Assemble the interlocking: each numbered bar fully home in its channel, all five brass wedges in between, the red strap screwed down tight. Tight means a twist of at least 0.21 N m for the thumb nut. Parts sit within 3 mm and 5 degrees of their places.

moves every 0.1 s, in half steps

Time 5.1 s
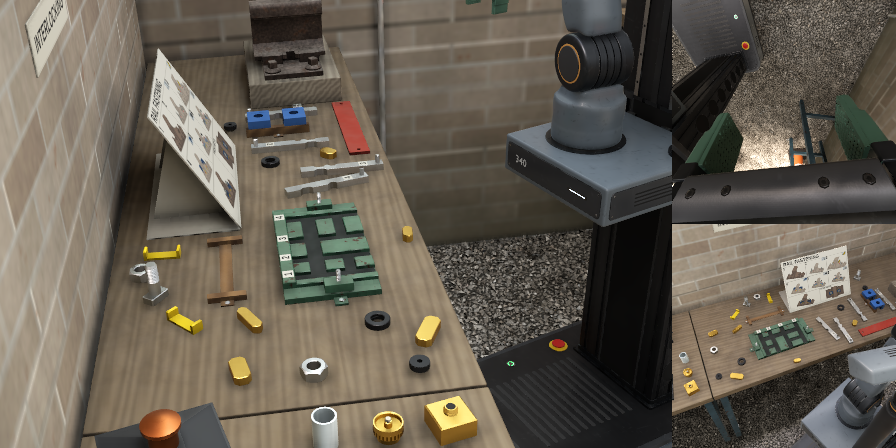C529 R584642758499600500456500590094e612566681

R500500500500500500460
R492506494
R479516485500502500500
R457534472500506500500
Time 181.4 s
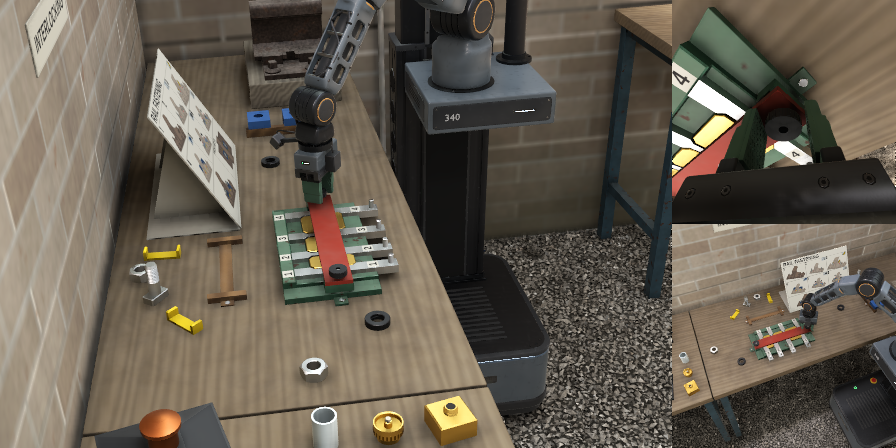C529 R484706651501600499535500594041e525598697

R500500500500384500500
R500500500500384500500
R500500500500386500500
R500500500498384501500
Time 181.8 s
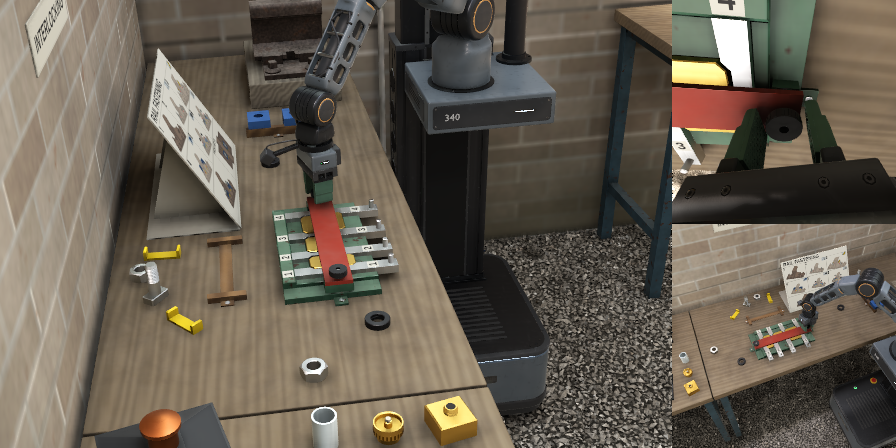C529 R484706651501600500463500593041e525598697

R500500500497384499500
R500500500499386498500
R500500500500384500500
R500500500500384500500
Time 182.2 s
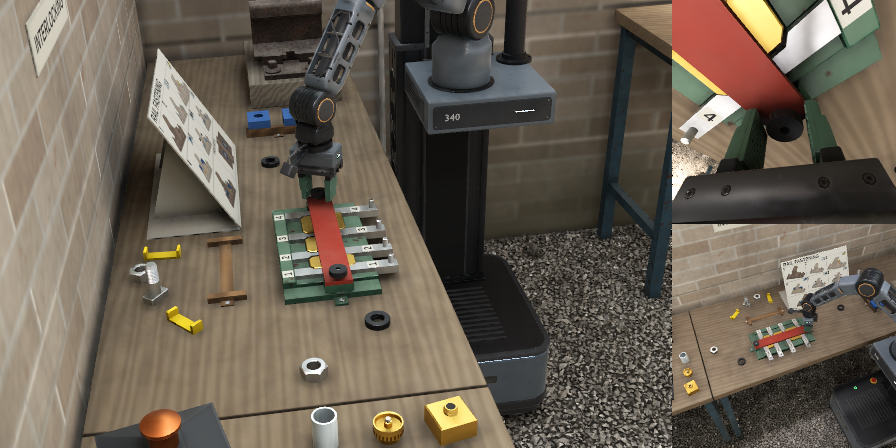C529 R485706651501600500403501525041e525598697

R500500500500384500500
R500500500498386501500
R500500500498384501500
R500498500500384500500
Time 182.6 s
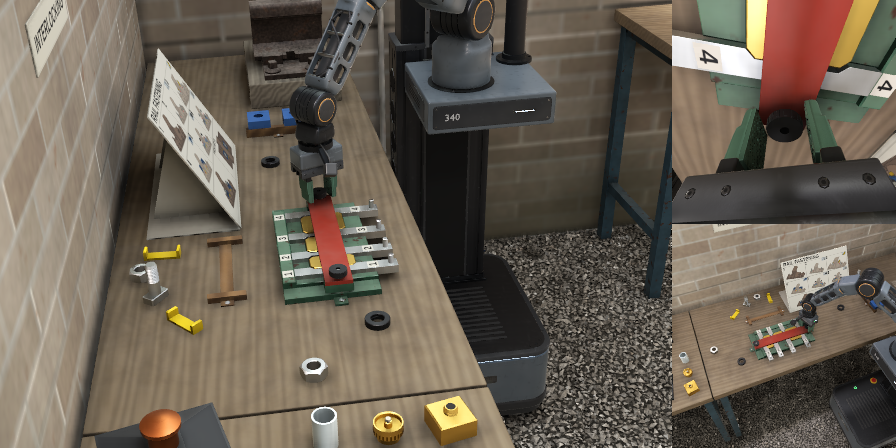C529 R484706651501600500416500446041e525598697

R500500500500384500500
R500500500499384498500
R500500500499386498500
R500500500498388501500
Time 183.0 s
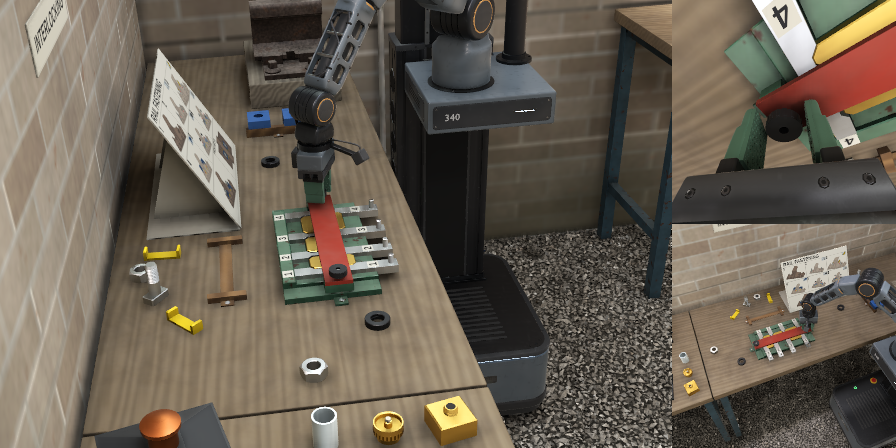C529 R484706651501600500483500401041e525598697

R500500500498404501500
R500500500500428500460
R500500500500458500500
hold
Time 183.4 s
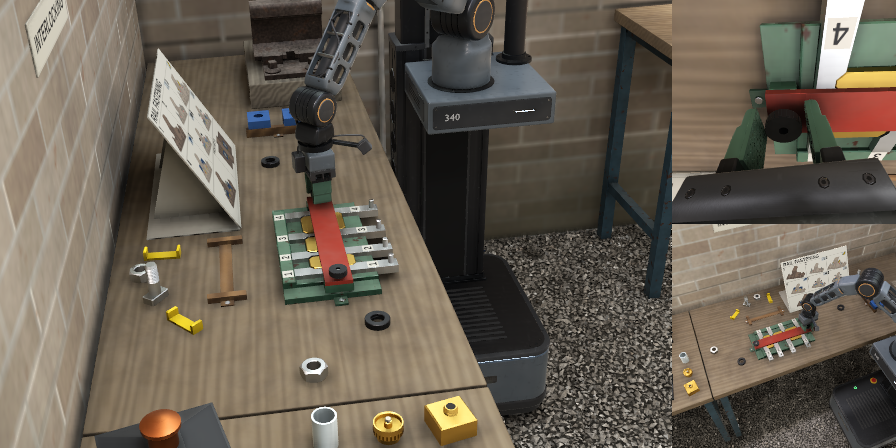C529 R484706651501600500526500404041e525598697

hold
hold
hold
R500500500500506500500
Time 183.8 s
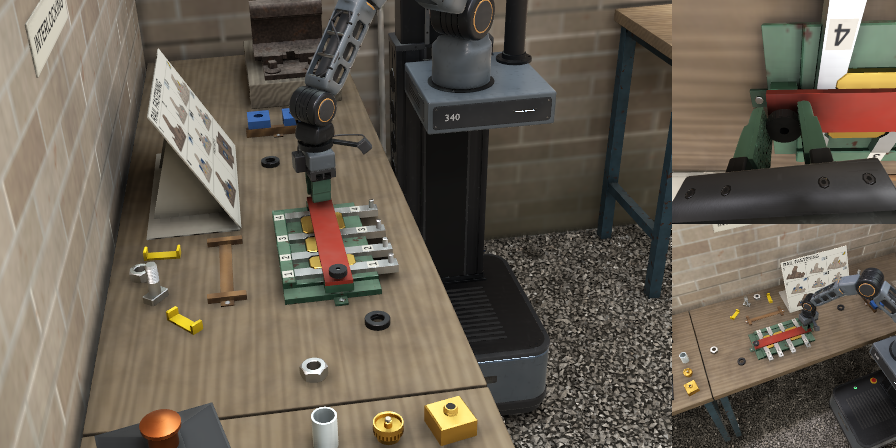C529 R484706651501600500527500404029e525598697

R500500500500530500500
R500500500500560500500
R500500500500588500500
R500500500500606500500
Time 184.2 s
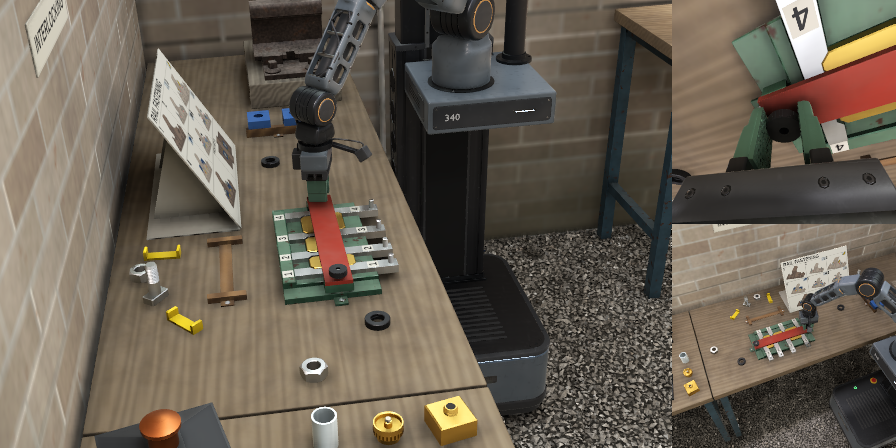C529 R485706651501600499479500402029e525598697

R500500500502614499500
R500500500502616499500
R500500500502616499500
R500500500502614499500
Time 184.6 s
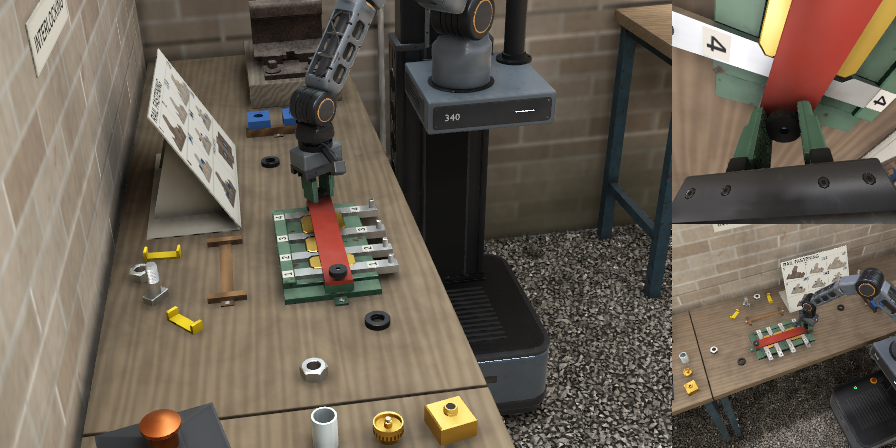C529 R484706650501600499414500449029e525598697

R500500500502616499500
R501500502502616499500
R503500501502616499500
R503500501502616499500
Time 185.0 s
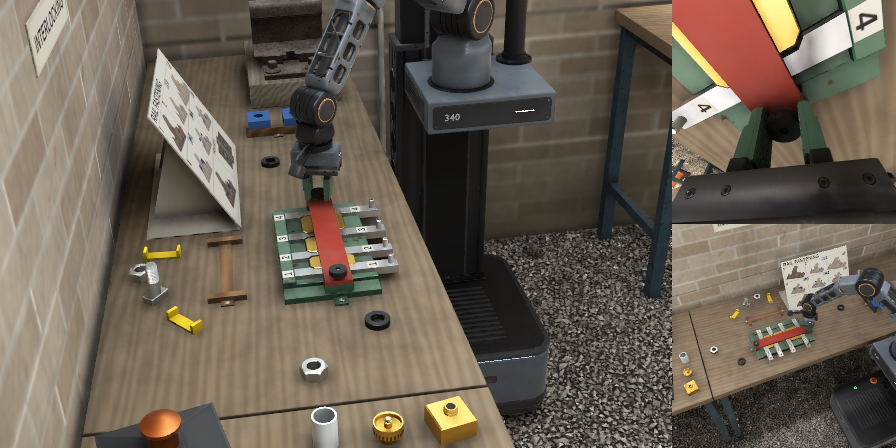C529 R484706650500600499404500530029e525598697

R503500501501616497500
R503500501501614497500
R503500501501616497500
R503500501501616497500
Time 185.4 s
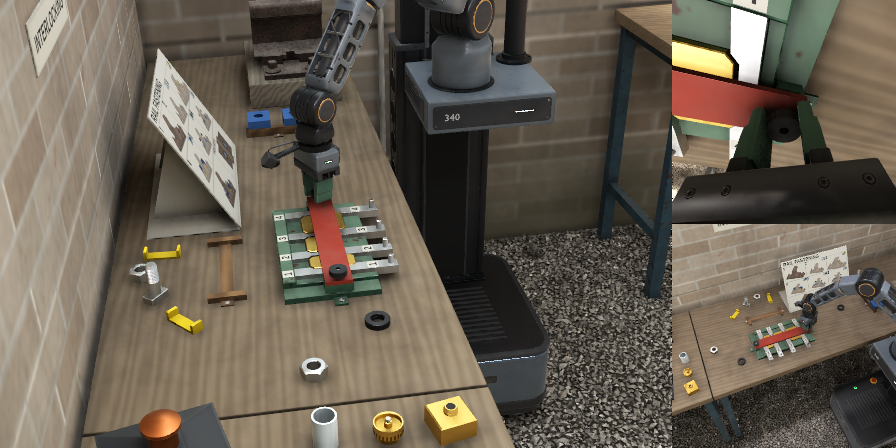C529 R484706651500600499457501590029e525598697

R503500501501616497500
R503500501501616497500
R503500501501618497500
R502500499501616497500
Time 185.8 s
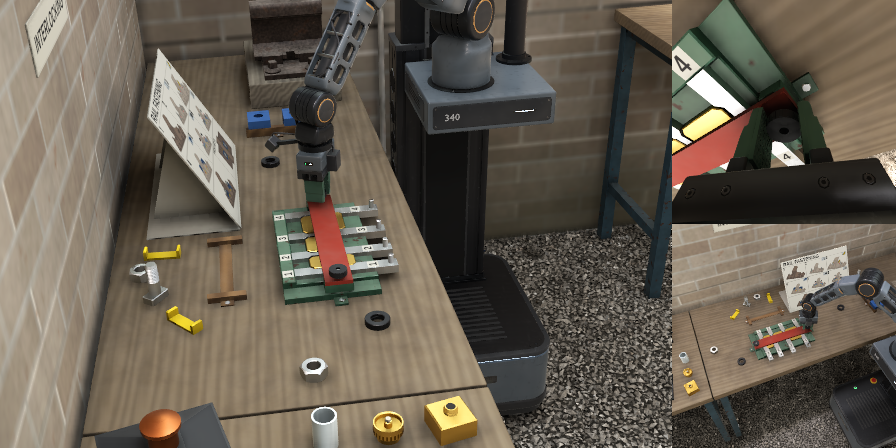C529 R484706651500600500539500592029e525598697

R504500498501614497500
R504500498500614500500
R502500499502616499500
R502500499502616499500
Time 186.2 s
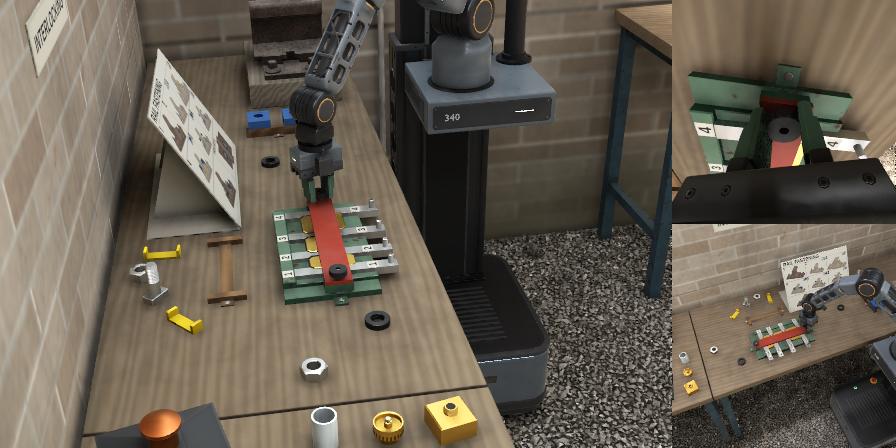C529 R484706651500600499594500534029e525598697

R502500499502618499500
R502500499502612499500
R501500497502594499500
R501500497502572499500
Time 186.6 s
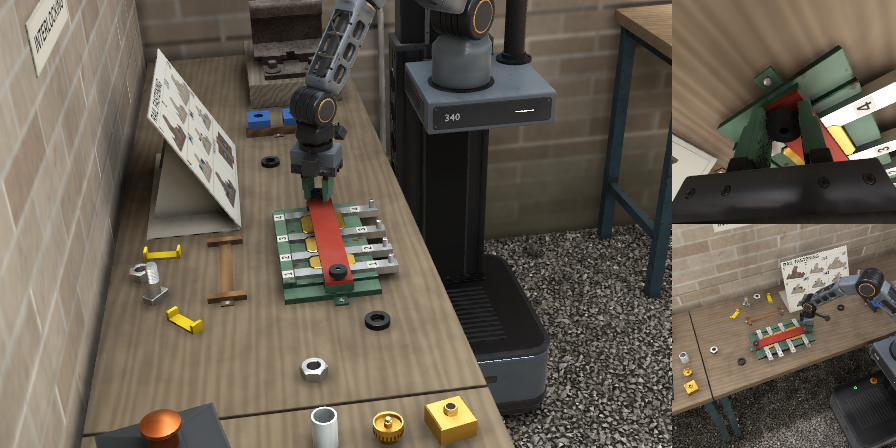C529 R484706651500600499592500462029e525598697

R501500497502540499500
R501500497499516498500
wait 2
R501500497499498498512
hold
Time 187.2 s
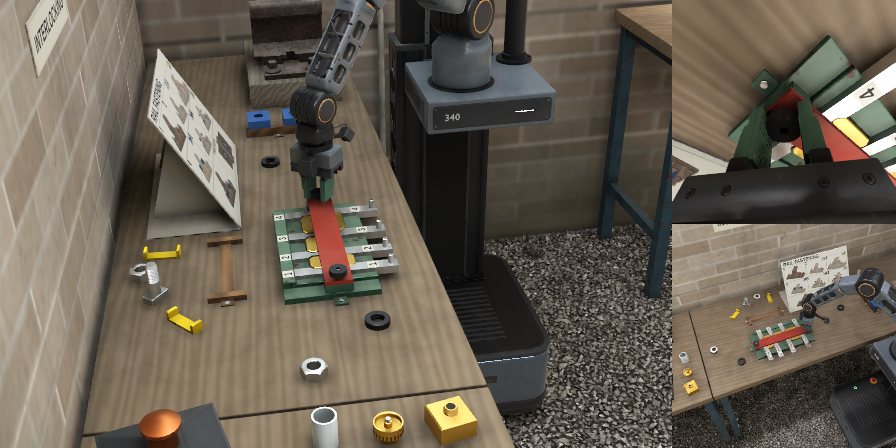C529 R484706651500600500587499451029e525598697

hold
hold
hold
R501500502500500500500
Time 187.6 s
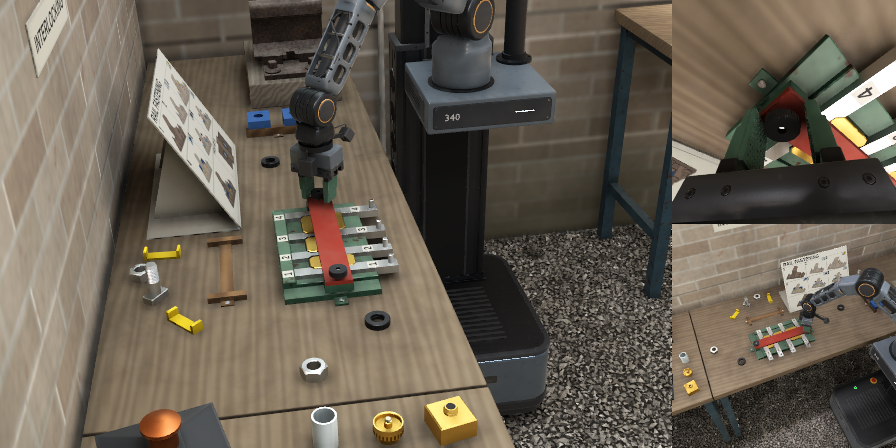C529 R485706650501600499587499451041e525598697

R500500500500494500500
R500500500500470500500
R500500500500440500500
R500500500500412500500
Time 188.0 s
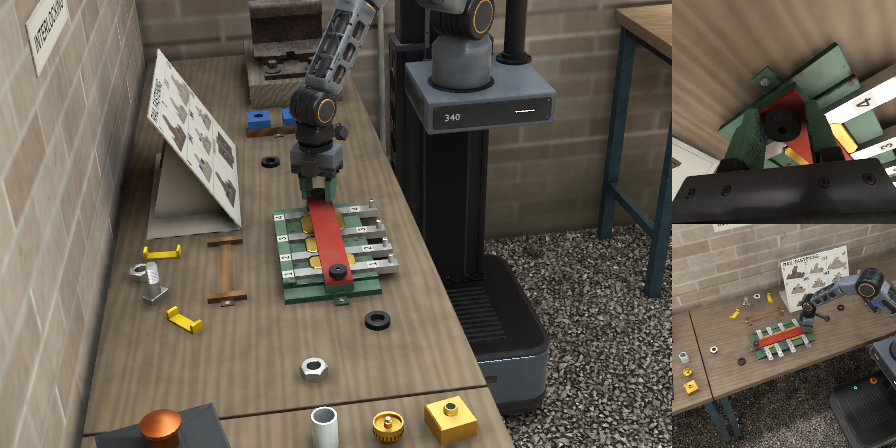C529 R485706650501600499593499464041e525598697

R500500500500392500500
R500500500500384500500
R500500500499382498500
R500500500497382499500
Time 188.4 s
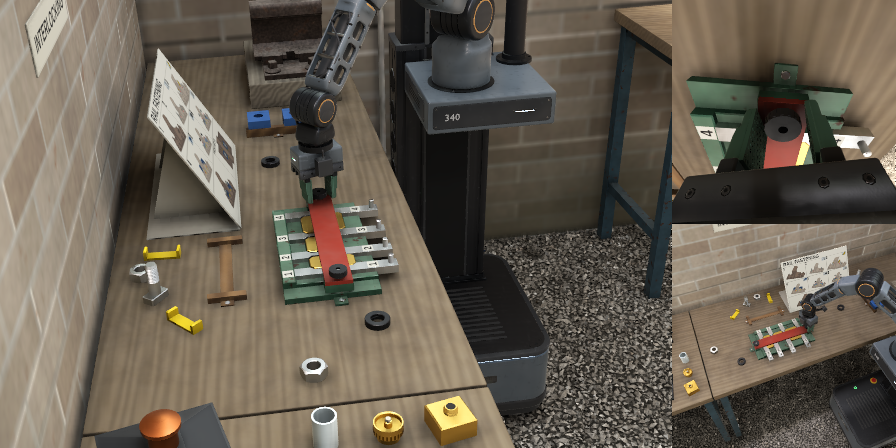C529 R485706650501600500588499548041e525598697

R500500500498382501500
R500498500498384501500
R500498500500382500500
R498500501500382500500
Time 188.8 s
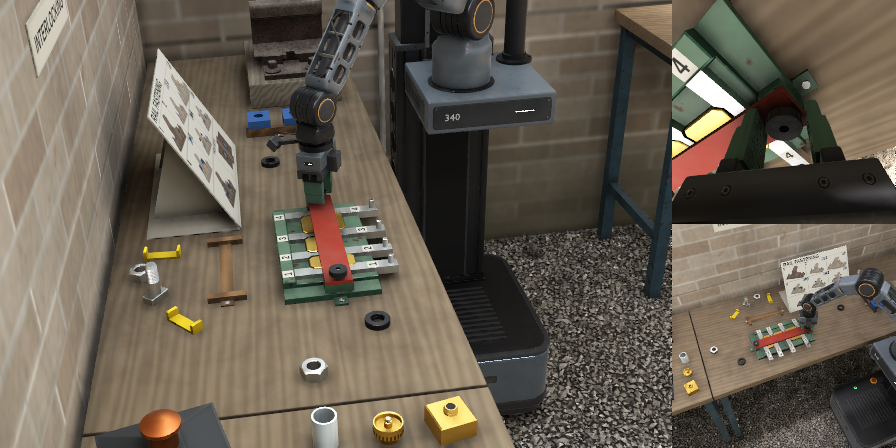C529 R485706650501600499523500597041e525598697

R500500500500384500500
R500500500500384500500
R500500500500384500500
R500500500499384498500
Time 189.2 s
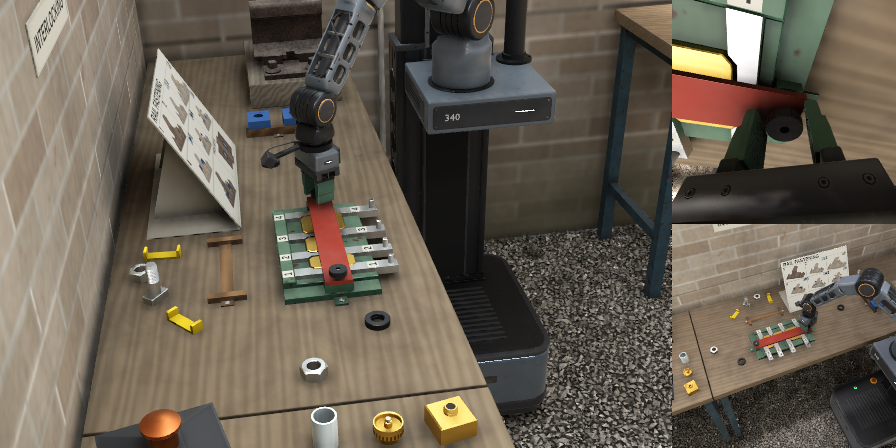C529 R484706651501600500442500582041e525598697

R500500500499384498500
R500500500500384500500
R500500500498384501500
R502500499498384501500
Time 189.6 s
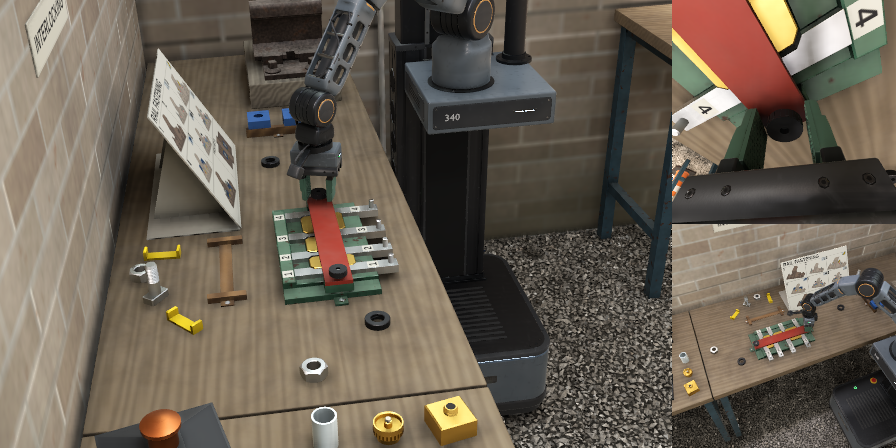C529 R484706650501600500402501522041e525598697

R500500500500384500500
R500500500500382500500
R500500500499388498500
R501500502499404498500
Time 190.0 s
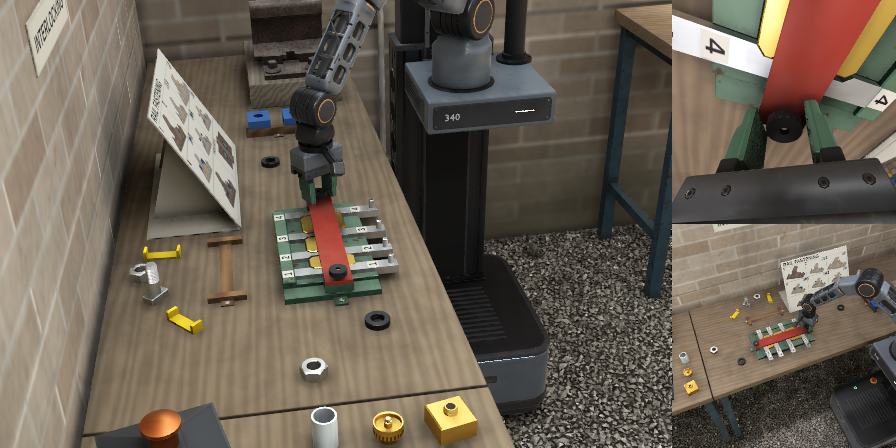C529 R485706650501600500419500442041e525598697

R500500500500428500460
R500500500498458501500
hold
R500500500500498500500
